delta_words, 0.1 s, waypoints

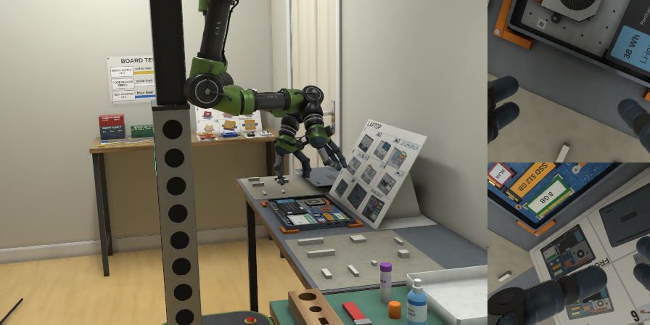R 266 372 1616, 42 90 -14, 42 -6 91, 27, tips 0 17 128, 12 61 148, -12 61 147. L 159 446 1853, 20 97 -13, -88 12 -46, 79, tips 0 49 146, 12 -48 147, -12 -48 147. Base. Camera 1327, -1 20 98, 100 4 0

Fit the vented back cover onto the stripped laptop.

R down 10 away 50 tipaway 13 cw 17 tipleft 2 open 11t500500500i500513498m500511499 L right 20 away 40 tipnear 5 ccw 9 tipright 6 open 1t500500500i500500500m500500500 B500501500
